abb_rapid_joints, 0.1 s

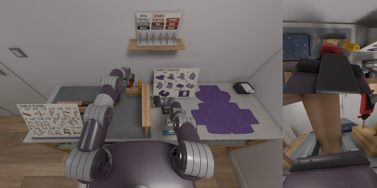R joints 10 116 6 12 -97 -97 -135, 532 -52 123, 1 100 -1, 100 -1 0, 70. L joints -9 74 2 48 0 27 0, 720 80 202, 47 -7 -88, -17 -99 -1, 46. Torso joints 853. Base. Head -1 53. Camera 20 -2 921, 60 -1 -80, -2 -100 0
T_ROB_R: MoveAbsJ [10.4,116.0,6.3,12.4,-97.5,-96.8,-135.4], vmax, fine, tool0;
T_ROB_R: g_MoveTo 69.7;
T_ROB_L: MoveAbsJ [-9.4,74.2,1.8,48.1,-0.5,27.1,0.0], vmax, fine, tool0;
T_ROB_L: g_MoveTo 46.1;
Set_torso [853.4];
Set_base [0.0,0.0,0.0];
Set_head [-1.3,53.0];

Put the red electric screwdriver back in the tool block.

T_ROB_R: MoveAbsJ [10.4,115.9,6.5,12.3,-97.3,-96.8,-135.6], vmax, fine, tool0;
T_ROB_R: g_MoveTo 59.4;
T_ROB_L: MoveAbsJ [-9.5,76.5,2.1,46.7,-0.5,25.9,0.1], vmax, fine, tool0;
T_ROB_L: g_MoveTo 36.0;
